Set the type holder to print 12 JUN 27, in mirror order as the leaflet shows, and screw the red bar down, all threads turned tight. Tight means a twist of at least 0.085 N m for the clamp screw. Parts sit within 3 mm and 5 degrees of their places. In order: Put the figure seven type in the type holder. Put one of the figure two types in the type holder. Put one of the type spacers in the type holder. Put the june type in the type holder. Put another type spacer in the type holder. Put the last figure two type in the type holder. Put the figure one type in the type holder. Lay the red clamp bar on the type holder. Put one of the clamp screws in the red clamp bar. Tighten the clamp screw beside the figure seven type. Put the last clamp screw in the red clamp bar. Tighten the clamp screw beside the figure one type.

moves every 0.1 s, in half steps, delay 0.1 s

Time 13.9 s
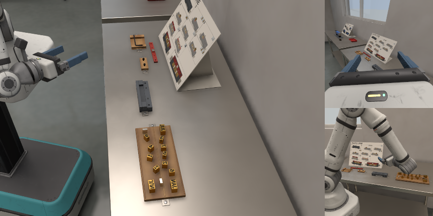C544 R440657470564507576575474439110e378580479

hold
B503500506
B509500521
B516501542
R505502503 B520501557
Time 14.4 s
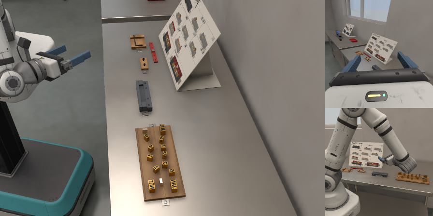C544 R443656471563507577576474441110e380580479

B521501564
B517501559
B510502543
hold
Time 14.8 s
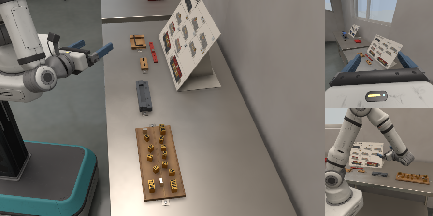C544 R457657482553507584583474450110e393580481

R496498498
R498498496
hold
hold
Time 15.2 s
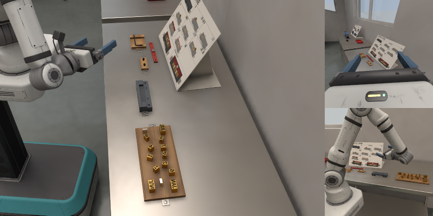C544 R458657484551507586584474452110e396580482

hold
B500500500
R500504500
R500514500e500514500
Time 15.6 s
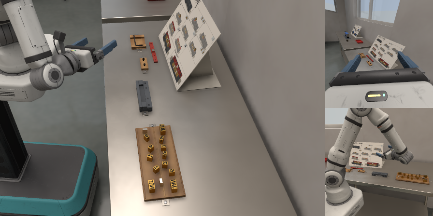C544 R458657484551507586584474452110e396580482

R500526500e498528502
R500538500e500540502
R500548500e502544496
R500552500e504546494
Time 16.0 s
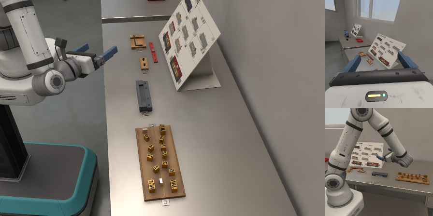C544 R458665484551507586584474452110e396588482

R500548500e504544496
R500542500e500542500
R500542500e500542500
R500540500e498542502
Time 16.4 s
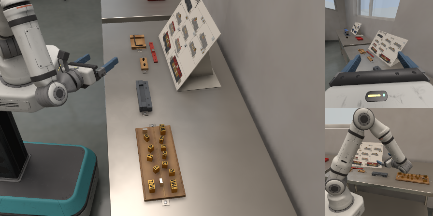C544 R458674484551507586584474452110e397595481

R500544500e500544500
R500544500e500544500
R500542500e500542500
R500540500e500540500
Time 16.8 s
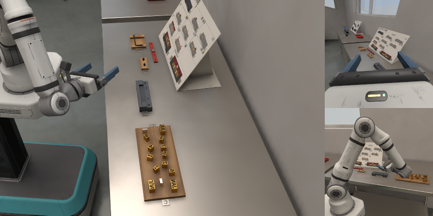C544 R458683484551507586584474452110e397604481

R500538500e498540502
R500542500e500542502
R500542500e500542500
R500538500e498540502
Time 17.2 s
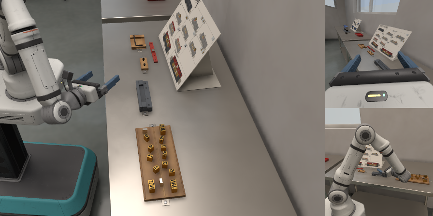C544 R458693484551507586584474452110e397615481

R500526500e495534508
R500512500e495520508
hold
hold
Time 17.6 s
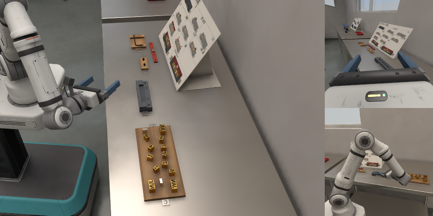C544 R458696484551507586584474452110e396620483

hold
hold
R508504495494500502460
R517506487484500505460
R531510478476498508460
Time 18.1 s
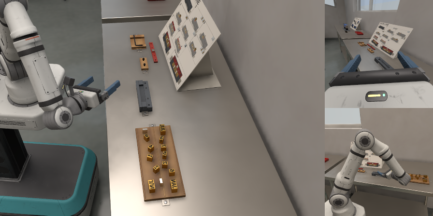C544 R459697483551510586584474453110e396620483

R540512469469498510460
R544514465467498512460
R544512467465498512460
R544512465465498512460
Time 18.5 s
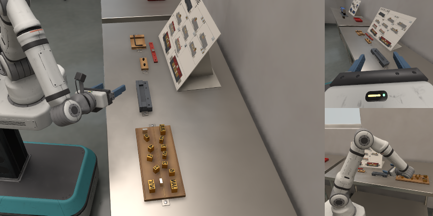C544 R468699477547533582587471461075e398619485

R544512465465498512460
R542512463467498512464
R542512463467498512500
R544512463465496512500
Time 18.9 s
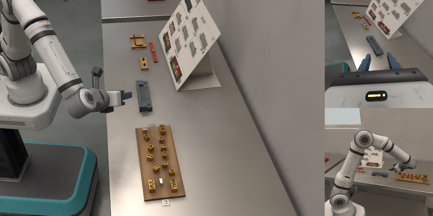C544 R477702469542557571591470471039e401620487

R544510463465494512500
R542508463467494512500
R542510461467496514500
R542510461465496514500
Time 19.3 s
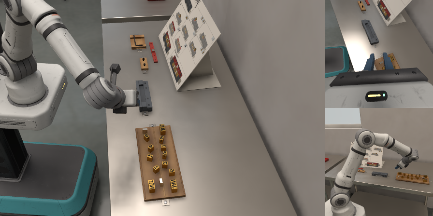C544 R486704461532576556595473482026e407622487

R542508463467494514500
R542508463467494514500
R542508461467494514500
R542508461467492514500
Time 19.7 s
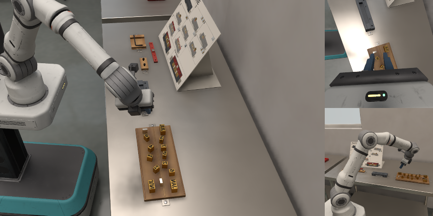C544 R495706453521591536598480492026e414626487

R541506459467492516500
R541508459467492516500
R540512461469494516500
R532522468471494516500
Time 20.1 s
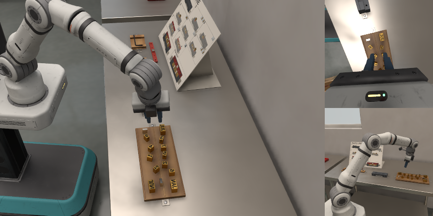C544 R504708444508599515600491501026e425633487

R524532474475494514500
R513536485485496509500
R506532494494498502500
R500524498
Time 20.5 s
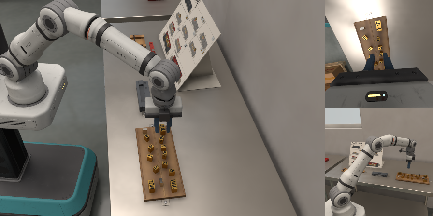C544 R509714440500600500600500505026e431638486

R498514500
hold
R500502500
hold
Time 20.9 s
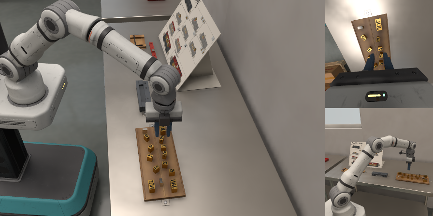C544 R509717440500600500600500505026e431638486

hold
hold
R500512500
R502526498500502500500
R504546496500504500500
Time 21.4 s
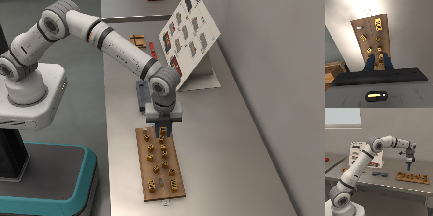C544 R509719440500600500600500505026e431638486

R506558494500504500500
R506556496
R502544498500502500500
R500528500
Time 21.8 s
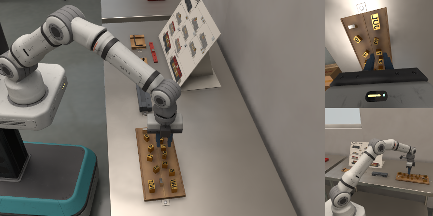C544 R510730439500600500600500503026e434642484

R500516500
R500510500
hold
hold
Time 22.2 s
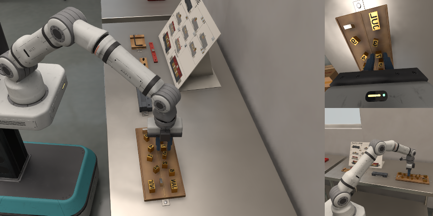C544 R510734439500600500600500503026e435643484

R500500500500500500474
hold
hold
hold
hold
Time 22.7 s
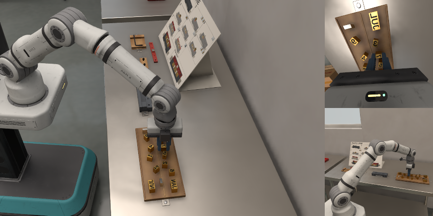C544 R510734439500600500600500503017e435643484

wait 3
R500490500
R500480500
R500470500
R498464504
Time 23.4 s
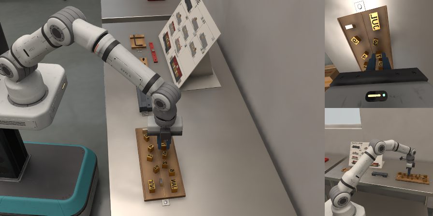C544 R510730439500600500600500503017e434642484

R493458520500498500500
R487458543
R480472569500496500500
R476486590500496500500
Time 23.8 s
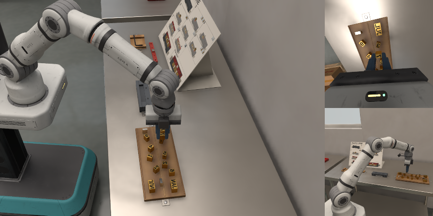C544 R508723447500600500600500504017e430635490

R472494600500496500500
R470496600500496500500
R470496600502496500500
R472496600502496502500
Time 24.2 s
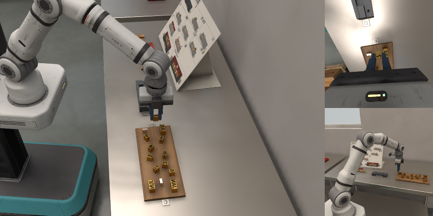C544 R501722468501600500600499507017e422626501

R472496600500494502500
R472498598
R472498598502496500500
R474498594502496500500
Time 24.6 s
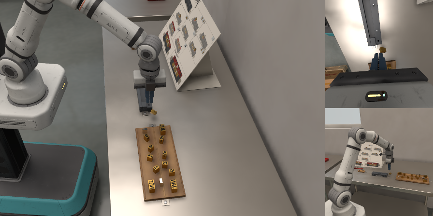C544 R496721490500600499599500511000e415620511

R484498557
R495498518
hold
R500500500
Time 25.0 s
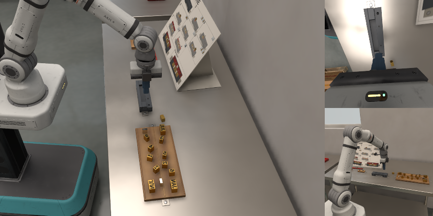C544 R493721497500600500599500512000e413618514

hold
R500500500500500500540
R500500498500500500540
R500500500500500500540
R500498500500500500540
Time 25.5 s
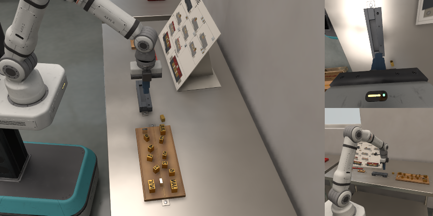C544 R493721497500600500599500512000e413618514

R500498500500500500536
hold
R500500500
hold
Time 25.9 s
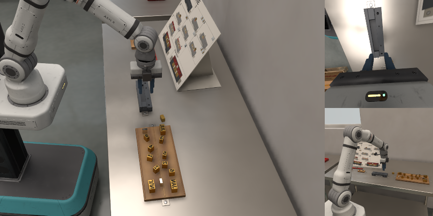C544 R493721497500600500599500512040e413618514

hold
hold
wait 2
R500498500500454500479
R500498500500408500500
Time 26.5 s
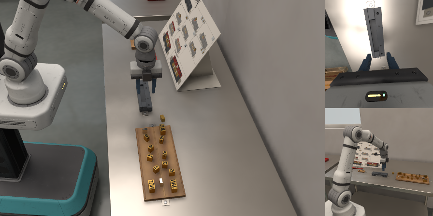C544 R493721497500600500599500515044e413618514

R500496500500388500500
R500496500500388500500
R500496500500388500500
R500498500500386500500
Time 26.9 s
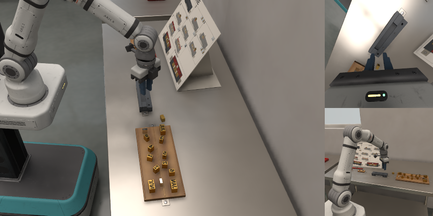C544 R494720497500600500557500582023e413618514

R500498500500386500500
R498496500500388500500
R498496500500388502500
R500498500500388502500
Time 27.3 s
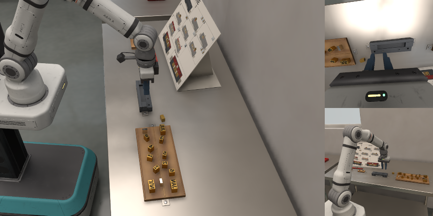C544 R493720497500600500467500595023e412618514

R502498500500388500500
R500496500500386500500
R498496500500386500500
R500498498498394500500
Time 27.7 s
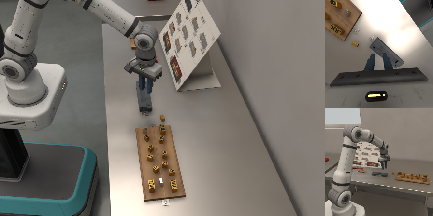C544 R493719497500600500412500548023e412618514

R507500490492428499500
R515504483482464495500
R522508474475480492500
R524508470471482492500
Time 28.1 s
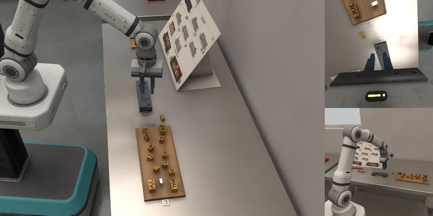C544 R496720494503600491400503504023e413618514

R526508468469482492500
R526508470467482492500
R526508470467482492500
R526508470468482494500
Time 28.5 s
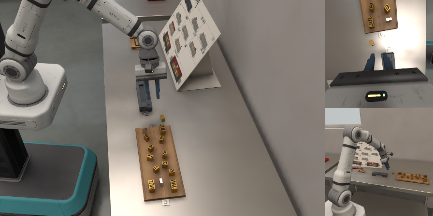C544 R501722488511595470401508489023e415619516

R526510472466482496500
R524512472466484496500
R520514475466484496500
R519516477466484498500
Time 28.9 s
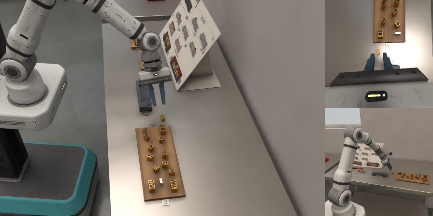C544 R507724482519584450403507475023e419621518

R515518483468486500500
R511520487472488500500
R506516494482492499500
R500512498
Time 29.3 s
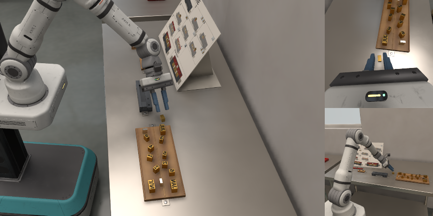C544 R510729478525571435407500464023e425625520

hold
R500502500
hold
hold
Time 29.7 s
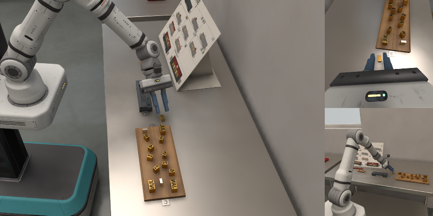C544 R510730478525571434407500464023e426625520

hold
R500508500
R500518498
R500526498
R500530500
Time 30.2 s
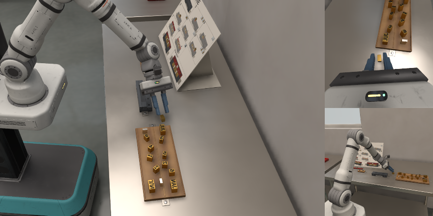C544 R510733478525571434407500464023e427627520

R500524500
R500514500
R500508500
R500506500
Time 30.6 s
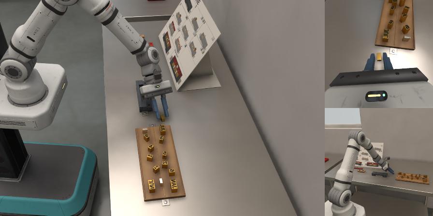C544 R510737478525571434407500464023e430628520

hold
hold
R498498500500500500477
hold
hold
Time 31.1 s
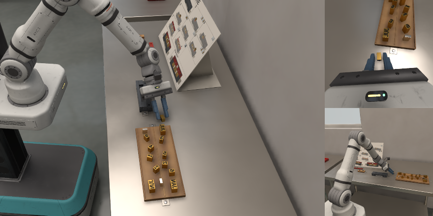C544 R510737478525571434407500464019e430629520

hold
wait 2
R502496500
R502492500
R502488500
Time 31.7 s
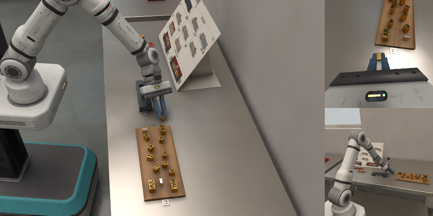C544 R510737478525571434407500464012e430628520

R502486502502500498500
R504492504511504489500
R504498504523508482500
R502500504529508480500
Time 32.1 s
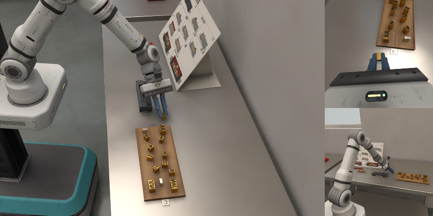C544 R511735479528573438406506466012e427626519

R500500504531510480500
R500502506531510482500
R502500506531510482500
R502500506531512484500
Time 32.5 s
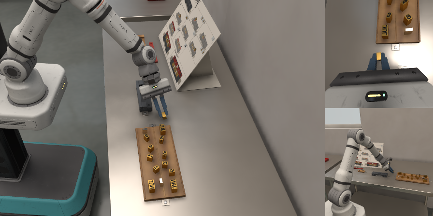C544 R511735480535581453406526476012e422624516

R502500506531512484500
R502500506533512486500
R500500506533512488500
R500500506533512488500
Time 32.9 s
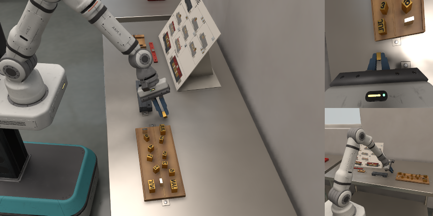C544 R511735481540586467408539491012e420622513

R503500508533512490500
R502498506533512490500
R502498506534514492500
R500498506534514492500
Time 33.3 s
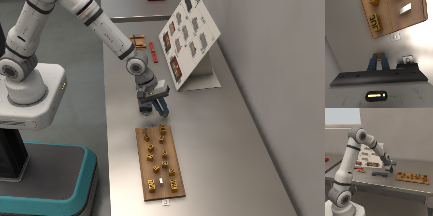C544 R512735482544588485412546510012e418622509

R501498508536512494500
R501498508536512496500
R503496508536512496500
R503496508536512498500
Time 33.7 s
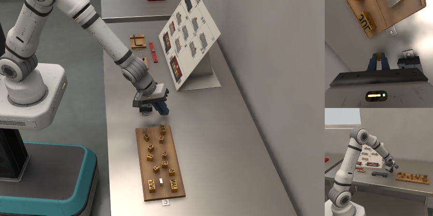C544 R512735483548588505416544532012e418622504

R503496508536512500500
R500496506534512500500
R500496506534512502500
R500494506536512502500
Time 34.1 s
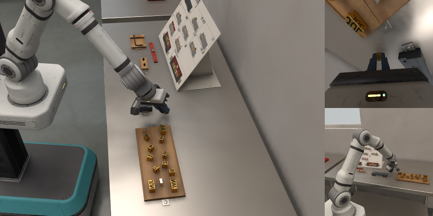C544 R512734485549584520420535548012e419624501

R500496506536512504500
R500496506534510506500
R500496506534510506500
R498496504535510508500
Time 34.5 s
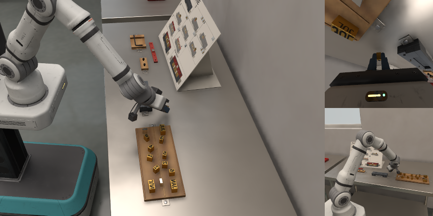C544 R513733486550578538424519562012e421626496

R498494506535508508500
R500494504522504505500
R502494502508502501500
R500492500
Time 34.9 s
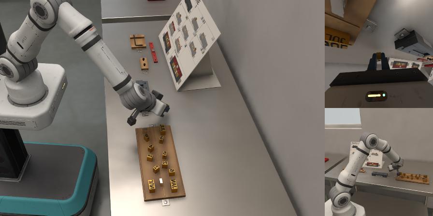C544 R513732487548571552427500568012e423629492

R500494500
hold
hold
hold
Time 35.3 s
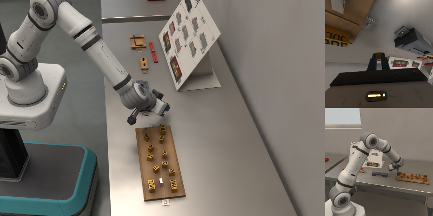C544 R513731487549571551427500569012e423629492

R500508500
R500518502
R500524502498500502500
R500524500
R500518500
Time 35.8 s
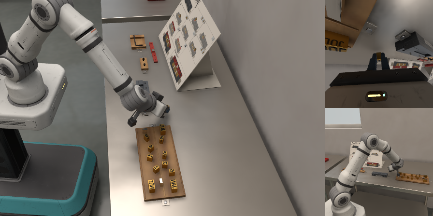C544 R513735487548572551427500569012e425631491

R500510500
R500504500
R500502500
R500502500
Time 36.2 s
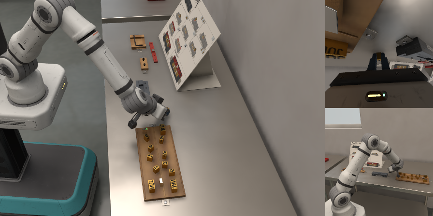C544 R513737487548572551427500569012e426632491

R500502500500500500511
hold
hold
hold
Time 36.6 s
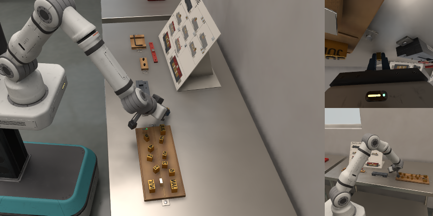C544 R513738487548572551427500569018e426632491

R498498500
R498490500
R500482500
R500472500
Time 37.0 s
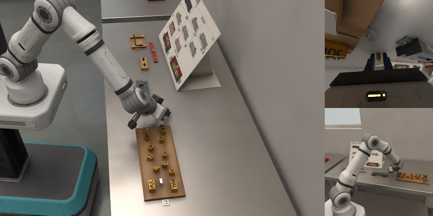C544 R513737487548572551427500569023e425631491

R500468500
R500470500
R500476500
R500484500
